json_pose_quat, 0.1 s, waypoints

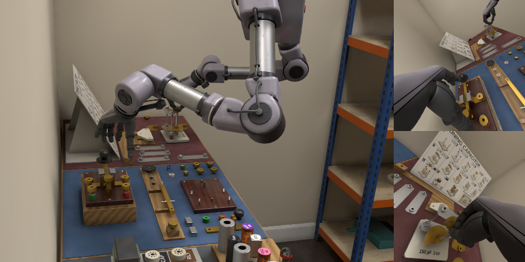R 346 -354 133, 13 -15 -98, 99 12 12, 4, tips 22 38 123, 21 56 124, 5 59 124, -12 41 60, -27 39 54. L 369 289 210, 3 -4 -100, -64 77 -5, 96, tips 15 12 123, 26 -105 124, 5 -106 125, -16 -106 122, -40 -102 103. Base. Camera -25 1492 721, 14 -93 -34, -98 -17 5
{"right": {"position": [0.346, -0.354, 0.133], "rotation": [0.099, 0.663, 0.742, -0.010], "gripper": 0.004, "thumb": [0.022, 0.038, 0.123], "index": [0.021, 0.056, 0.124], "middle": [0.005, 0.059, 0.124], "ring": [-0.012, 0.041, 0.060], "little": [-0.027, 0.039, 0.054]}, "left": {"position": [0.369, 0.289, 0.210], "rotation": [0.009, -0.340, 0.940, -0.025], "gripper": 0.096, "thumb": [0.015, 0.012, 0.123], "index": [0.026, -0.105, 0.124], "middle": [0.005, -0.106, 0.125], "ring": [-0.016, -0.106, 0.122], "little": [-0.040, -0.102, 0.103]}, "base": [0.000, 0.000, 0.000]}

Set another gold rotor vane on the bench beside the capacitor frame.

{"right": {"position": [0.345, -0.355, 0.149], "rotation": [0.095, 0.662, 0.743, -0.013], "gripper": 0.000, "thumb": [0.017, 0.045, 0.121], "index": [0.021, 0.053, 0.124], "middle": [0.005, 0.054, 0.123], "ring": [-0.012, 0.042, 0.058], "little": [-0.027, 0.039, 0.052]}, "left": {"rotation": [0.008, -0.345, 0.938, -0.025]}}
